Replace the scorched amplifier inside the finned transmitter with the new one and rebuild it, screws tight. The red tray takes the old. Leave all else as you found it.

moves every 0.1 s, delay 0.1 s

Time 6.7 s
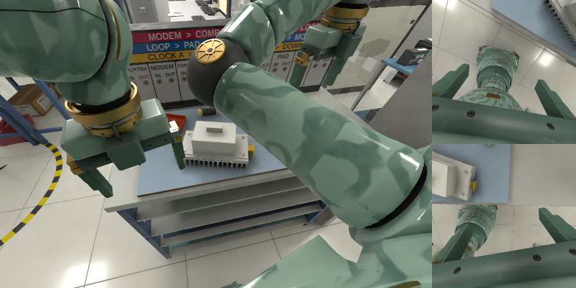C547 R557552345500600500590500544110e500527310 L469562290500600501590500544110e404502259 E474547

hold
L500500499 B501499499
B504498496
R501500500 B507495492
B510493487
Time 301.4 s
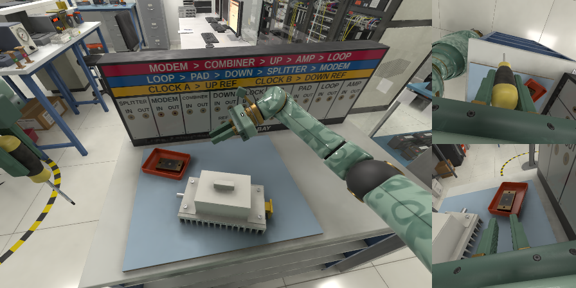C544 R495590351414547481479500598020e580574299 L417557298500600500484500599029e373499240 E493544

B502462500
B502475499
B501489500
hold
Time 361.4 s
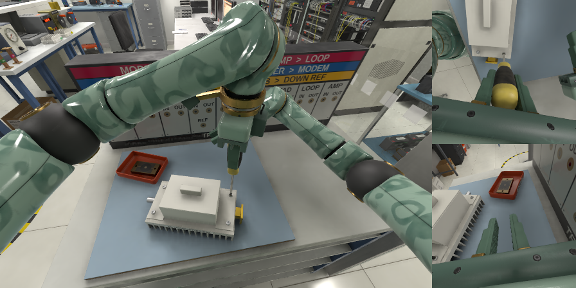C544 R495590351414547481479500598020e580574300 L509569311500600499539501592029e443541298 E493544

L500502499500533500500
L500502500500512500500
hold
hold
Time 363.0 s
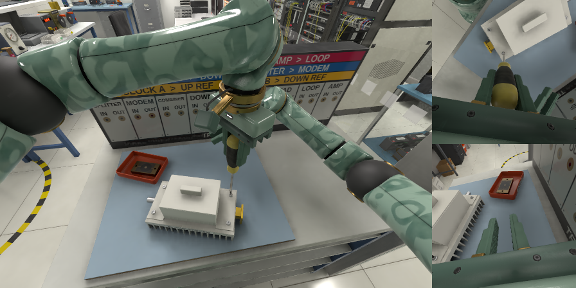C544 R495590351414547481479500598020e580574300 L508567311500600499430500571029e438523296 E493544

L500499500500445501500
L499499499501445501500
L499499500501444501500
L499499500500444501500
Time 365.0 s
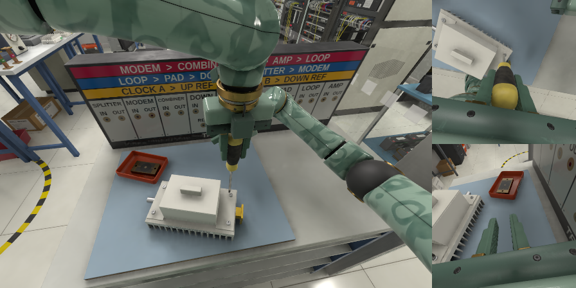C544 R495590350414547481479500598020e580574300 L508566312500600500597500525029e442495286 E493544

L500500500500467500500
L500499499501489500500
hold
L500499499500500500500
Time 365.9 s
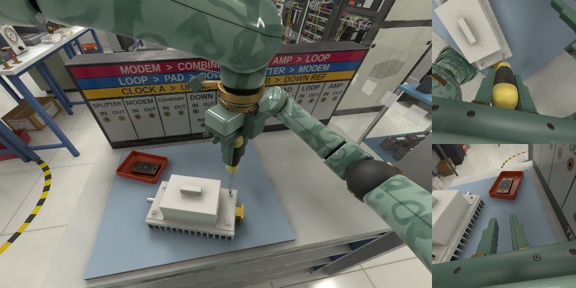C544 R496590351414547481479500598020e580574300 L508567311500600500573500569029e444493284 E493544

L500504499500502500500
L500504500500504500500
L500502500500509500500
L500502499500517500500
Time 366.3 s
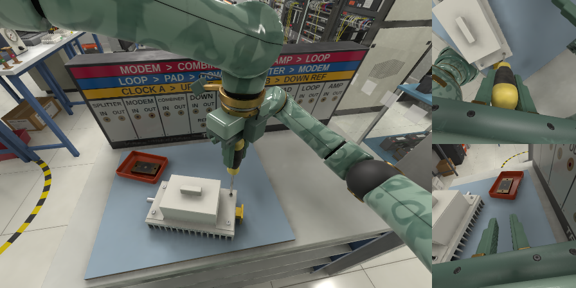C544 R495590351414547481479500598020e580574300 L509568311500600500574500567029e444494284 E493544

L500502499500532500500
L499502499499547499500
L499502500499554499500
L499502500499556499500
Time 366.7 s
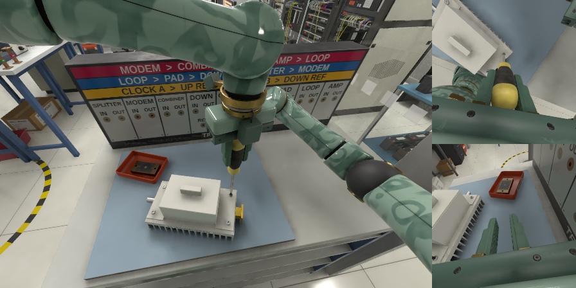C544 R495590351414547481479500598020e580574300 L509568311500600500596500527029e442499288 E493544

L499502499499556500500
L499502499499556500500
L499502499499556500500
L499502499499555500500
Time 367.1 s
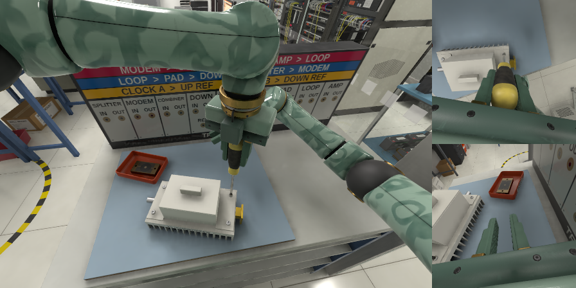C544 R495590350414547481479500598020e580574300 L509568311500600500590500456029e439509293 E493544

L499502499500556500500
L499502499500555500500e500528507
L499502500499556500500
L499502500499556500500
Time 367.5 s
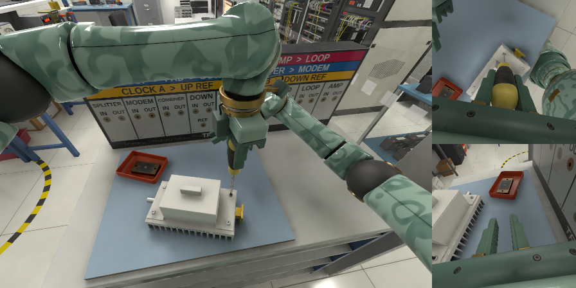C544 R496590351414547481479500598020e580574300 L509569311500600500519500402029e438520296 E493544

L499502499500556500500
L499502499500556500500e504528503
L499502499500556500500
L500502500499555499500
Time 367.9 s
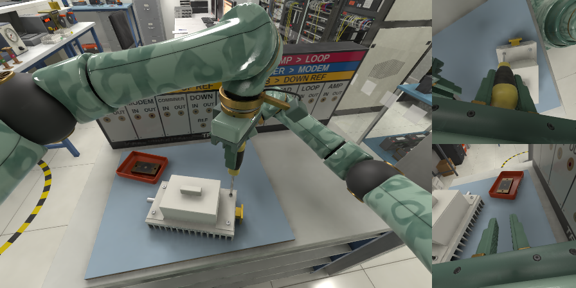C544 R495590351414547481479500598020e580574300 L509569311500600500440500420029e439531298 E493544

L500502499499556499500e502512500
L500502499500556499500e500504500
L499502499500556500500e499502500
L500502499499556500500e500501500
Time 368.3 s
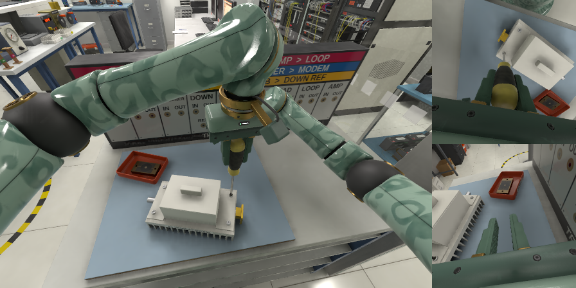C544 R496590351414547481479500598020e580574300 L509569311500600500401500489029e441536298 E493544

L499502499499556500500e500501500
L499502499500556500500e500501500
L499502499500556500500e500501500
L499502499500556501500e501500500
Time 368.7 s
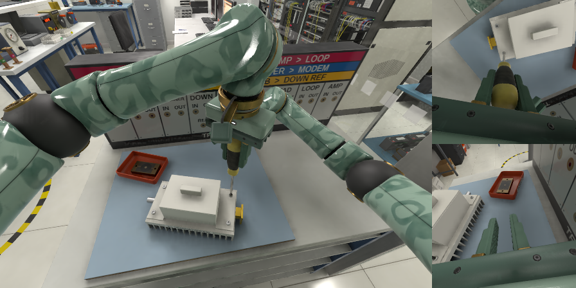C544 R495590351414547481479500598020e580574300 L509569311501600500425501566029e440536298 E493544

L499502499500556501500e501501500
L499502499500556501500e502505500
L499502500500556501500
L499502500499556501500
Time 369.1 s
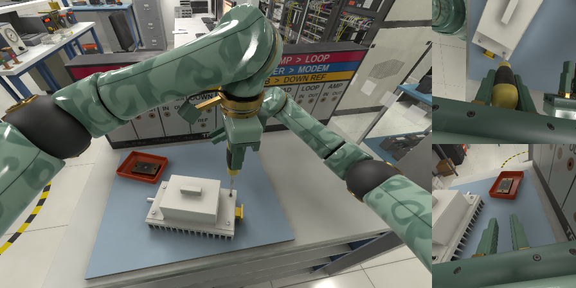C544 R495590351414547481479500598020e580574300 L509569311501600500498500600029e441537298 E493544

L499502500500556500500
L499502500500552500500
L500502499500533500500e502508499
L500502499500512500500
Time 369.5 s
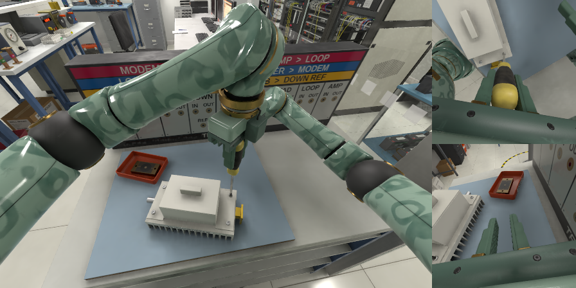C544 R495590351414547481479500598020e580574300 L508569311500600500571500571029e444544297 E493544

hold
hold
L500497500499495500500
L499493500499488500500
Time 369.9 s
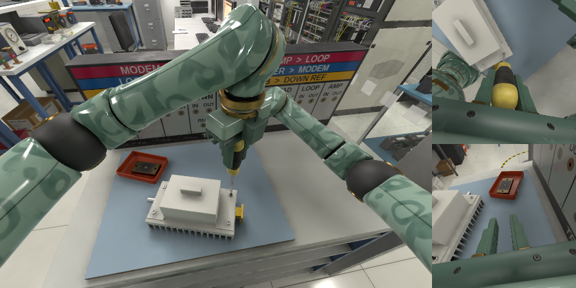C544 R495590351414547481479500598020e580574300 L509569311500600500578500563029e444544297 E493544

L499493499500472500500
L500497499500456500500
L501499499500449500500
L501499499500448501500
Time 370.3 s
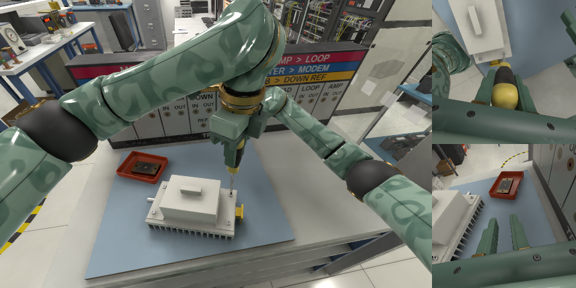C544 R495590351414547481479500598020e580574300 L509567311500600499547500588029e442538298 E493544

L501499499500448501500
L501499499500448500500e494480498
L500499499500448500500
L500499499500448501500
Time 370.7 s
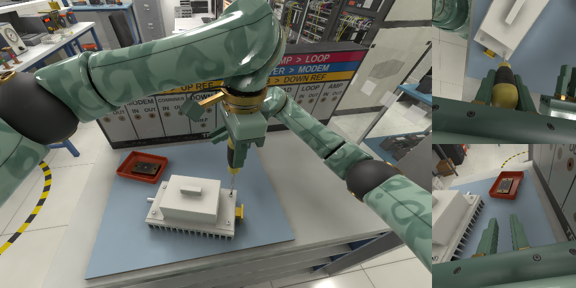C544 R495590351414547481479500598020e580574300 L509567311500600499480501598029e440528297 E493544

L501499498500448501500
L501499498500449500500
L501499498500449500500
L501499499500448501500
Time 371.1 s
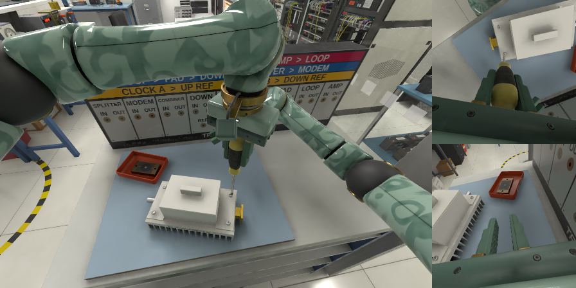C544 R495590351414547481479500598020e580574300 L509567310500600499412501547029e438518295 E493544

L501499499500448501500
L501499498500447501500
L500499498500448501500
L500499499500452501500
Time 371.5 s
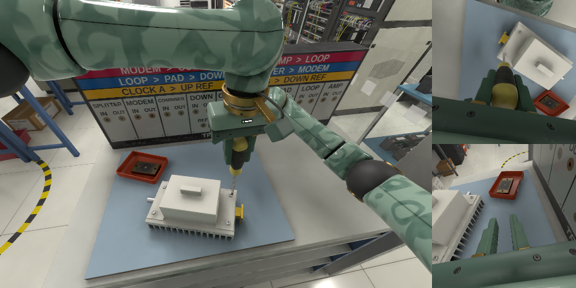C544 R495590351414547481479500598020e580574300 L510567310500600499405500470029e440508292 E493544

L501499499500470500500
L500499499500489500500
hold
L500499500
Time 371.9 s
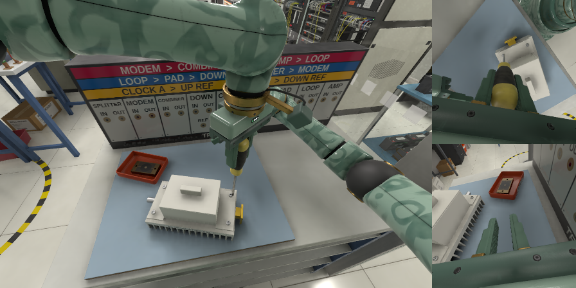C544 R495590351414547481479500598020e580574300 L510567310500600499428500431029e441503290 E493544

hold
hold
L499500501
L497501502501500500500
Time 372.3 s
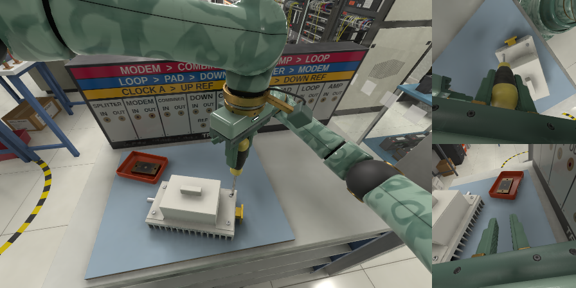C544 R495590351414547481479500598020e580574300 L510567310500600499428500431029e441503290 E493544

L498503502
L499503501
L500504500500502500500
L500504499500505500500
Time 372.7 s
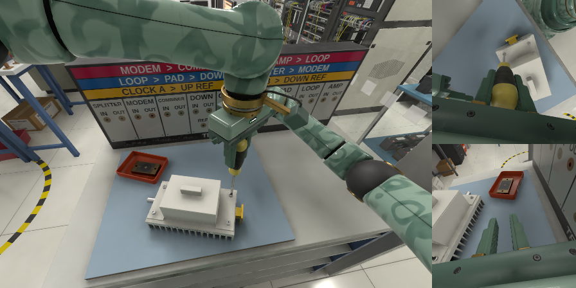C544 R495590351414547481479500598020e580574300 L509568311500600500428500431029e441504290 E493544

L501503499501510500500
L500502499500516500500
L500502500500528499500
L500502500500539499500
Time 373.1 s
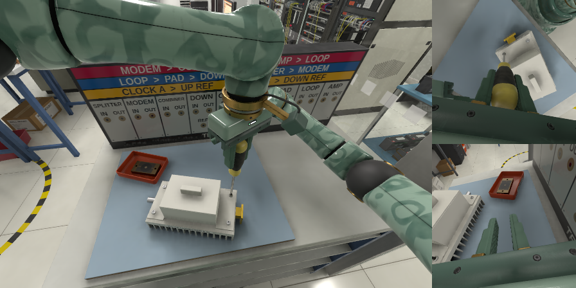C544 R495590351414547481479500598020e580574300 L509569311499600500419500442029e441506291 E493544

L500502500500545499500
L500502500500546499500e497519507
L500502500500546499500
L501502500500546499500
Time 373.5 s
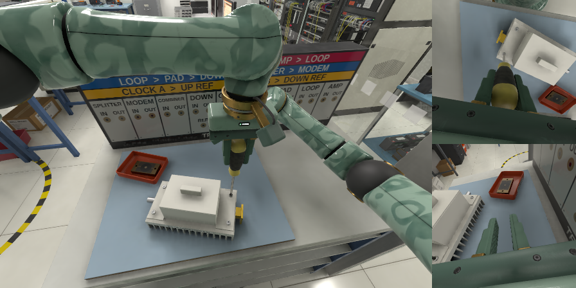C544 R495590351414547481479500598020e580574300 L509569311499600500400499500029e439513294 E493544

L501502500500547499500
L501502499501548499500
L500502499500547498500
L500502500500545498500
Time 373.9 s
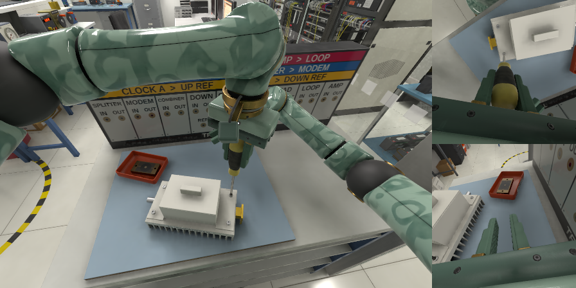C544 R496590351414547481479500598020e580574300 L509569310499600500421499561029e439521296 E493544

L501502500500530499500
L501502500500513499500
hold
hold
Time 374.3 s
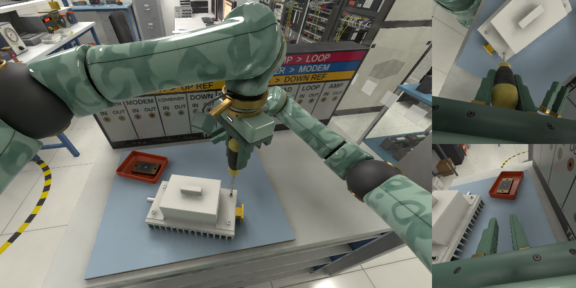C544 R496590351414547481479500598020e581574300 L509569311499600500451500587029e440526297 E493544

L501501499501499499500
L501500499501495500500
L501494499500495500500
L500487498500494499500
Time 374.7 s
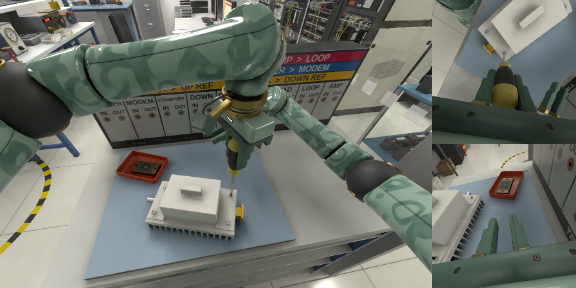C544 R496590350414547481479500598020e581574300 L509569310499600500448499585029e440525297 E493544

L498483490500477499500
L497484483500457500500
L497490484500446501500
L498497489500445501500
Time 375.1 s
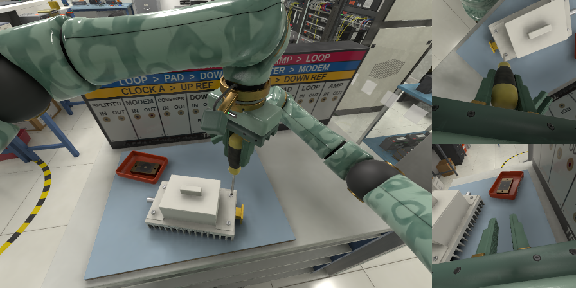C544 R496590350414547481479500598020e581574300 L509563307500600500422500562029e438516295 E493544

L499499492500445500500
L499499492500445500500
L498499492500445500500
L499499492500445501500
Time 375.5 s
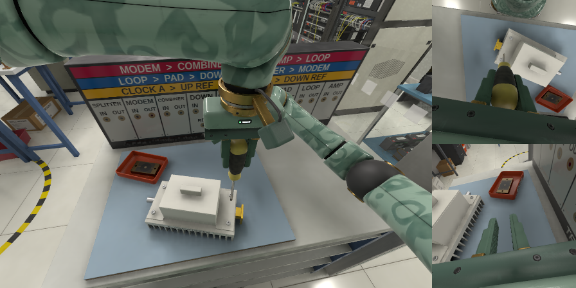C544 R496590350414547481479500598020e580574299 L508562303500600500401500484029e437504290 E493544

L499499492500445501500e506471483
L499499492500445500500e507469480
L498499492500446500500e505477484
L498499492500445500500e502488491
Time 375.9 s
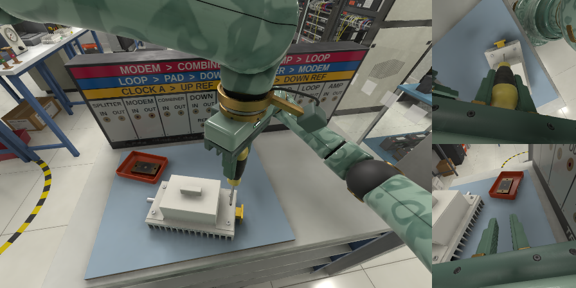C544 R495590351414547481479500598020e580574299 L508562300500600500437500422029e439491283 E493544

L499499492500445500500e500494495
L499499493500445500500e500496497
L499500494500445500500e500498498
L499501495500446501500e500498498
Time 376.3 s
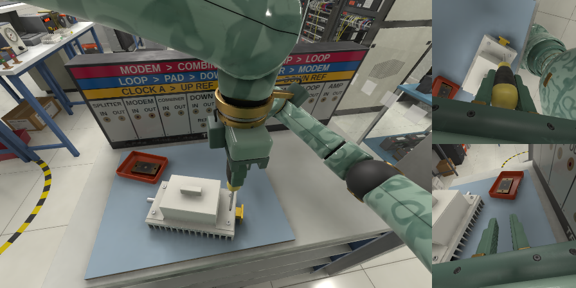C544 R495590351414547481479500598020e580574300 L507562296500600500524500403029e440487280 E493544

L499501496500445501500e501498498
L499501496500445500500e500497498
L499501496500445500500e499498499
L499501496500445500500e499499499
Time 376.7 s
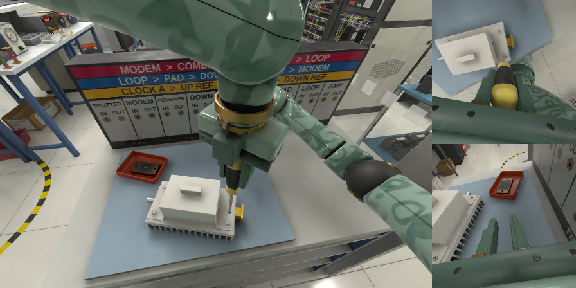C544 R496590351414547481479500598020e580574300 L507563295500600500587500452029e440486279 E493544

L498502497500445500500e499498498
L498501497500445500500e499497497
L498500496500445500500e502492493
L498501496500445500500e508485485
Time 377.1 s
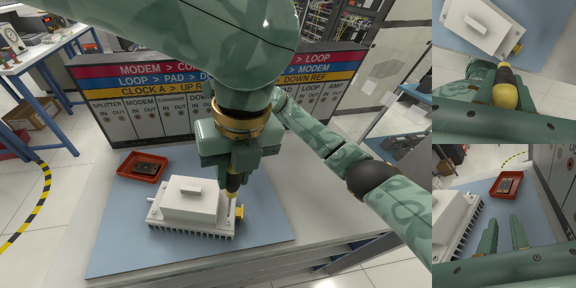C544 R495590351414547481479500598020e580574300 L506564293500600500595500532029e440485278 E493544

L498501496500444501500e513480479
L498501497500449501500e515481478
L499500498501468500500
L499500499
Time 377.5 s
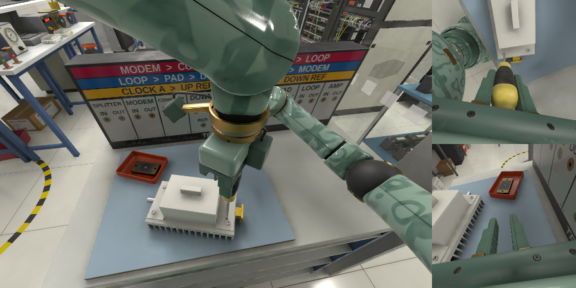C544 R495590351414547481479500598020e580574300 L505565292500600500542500591029e444478270 E493544

L499499500500499500500
L500499500500500500500
hold
L500500499
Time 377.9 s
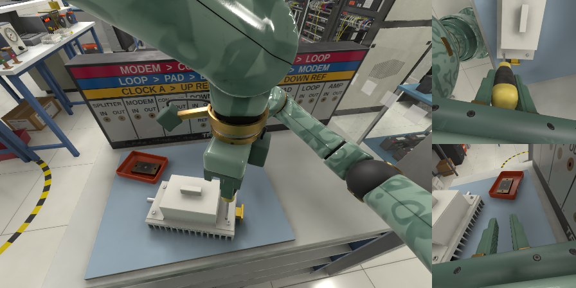C544 R496590351414547481479500598020e580574300 L505565292500600500533500594029e445477269 E493544

L502502498
L504505497
L504507498
L502507499
